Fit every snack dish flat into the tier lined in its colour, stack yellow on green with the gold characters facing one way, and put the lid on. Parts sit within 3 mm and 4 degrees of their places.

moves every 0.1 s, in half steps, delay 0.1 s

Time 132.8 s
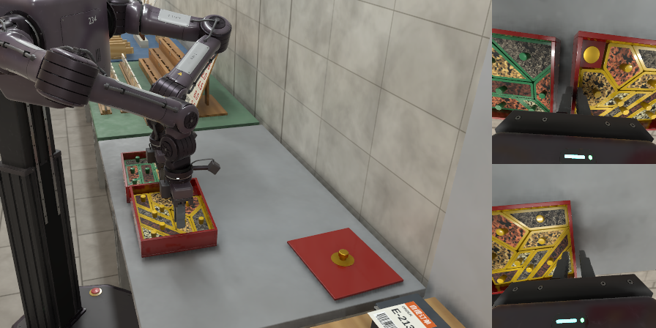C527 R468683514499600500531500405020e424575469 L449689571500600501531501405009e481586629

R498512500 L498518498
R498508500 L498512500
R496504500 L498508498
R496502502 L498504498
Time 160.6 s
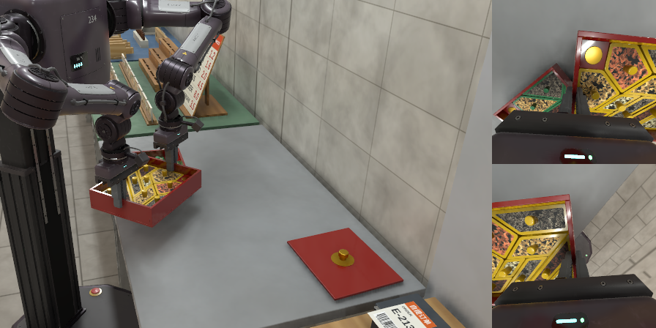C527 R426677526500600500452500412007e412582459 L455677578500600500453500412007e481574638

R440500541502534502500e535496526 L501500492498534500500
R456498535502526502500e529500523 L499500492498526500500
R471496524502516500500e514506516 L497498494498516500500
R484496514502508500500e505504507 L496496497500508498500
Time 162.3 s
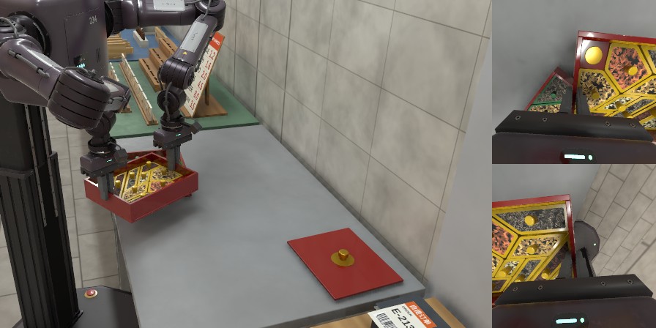C527 R418678535500600500438500422007e431585468 L456678582500600500438500421007e475574644

B506488561
B506487567
B506487571
B507486575
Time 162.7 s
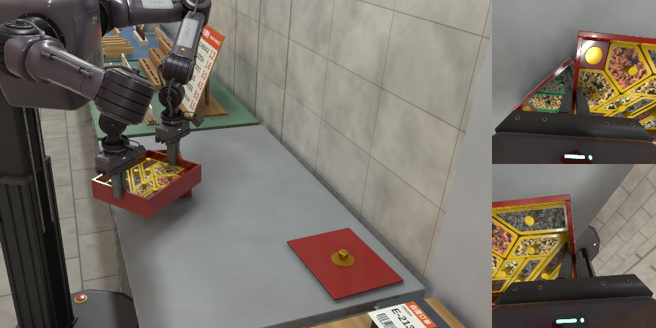C527 R426678539500600500454500411007e451585475 L454678592500600500454500411007e462574656

B508485578
B508484580
B508485580
B508485579
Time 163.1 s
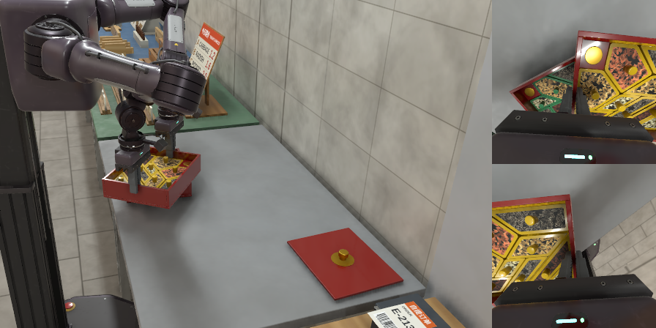C527 R435678546500600500476500403007e475585490 L450678604500600500476500403007e442574668

B507485577
B507485574
B507486571
B506487566
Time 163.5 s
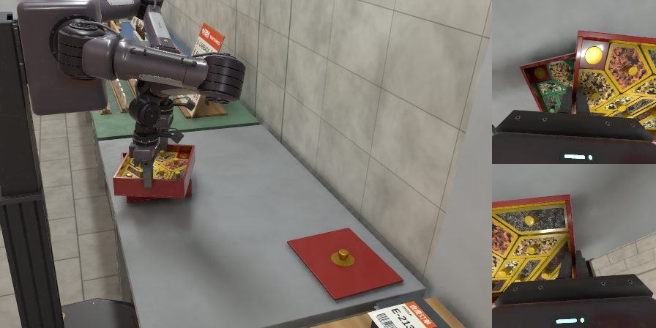C527 R442678555500600500500500400007e494585509 L443678615500600500500500400007e420574675

B505489560
B505490554
B504491546
B503492538
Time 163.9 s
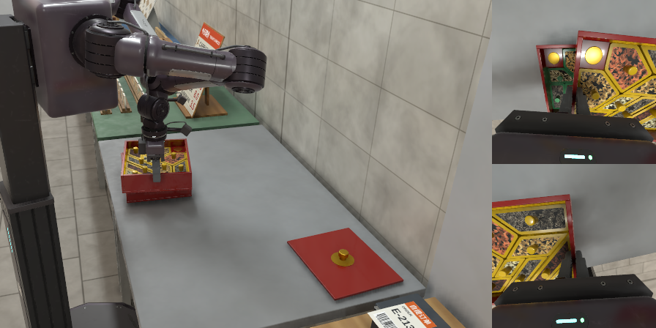C527 R446678563500600500519500402007e505585528 L435678622500600500519500402007e401574677

B503494530
B502496521
B501498512
hold
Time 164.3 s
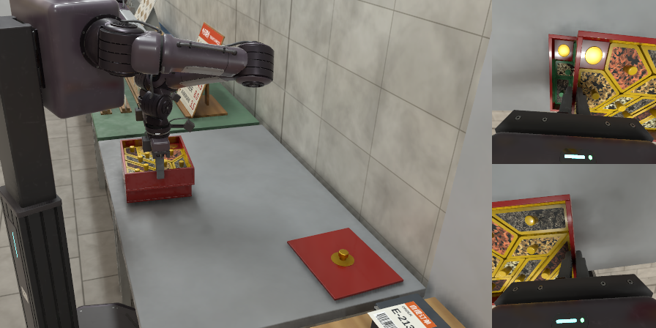C527 R448678567500600500528500404007e510585538 L431678625500600500528500404007e392574677

hold
hold
hold
R495496507500500500500 L497496506500500500500
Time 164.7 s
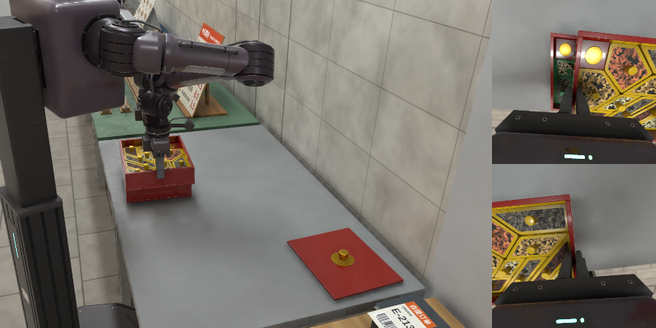C527 R448678568500600500529500404007e510585539 L431678625500600500529500404007e391574676

R492496515e497486523 L494496517
R487496530e489476542 L489498529498500500500
R485496540498500500500e485486546 L487500540
R481498541e487498540 L485502542498500502500
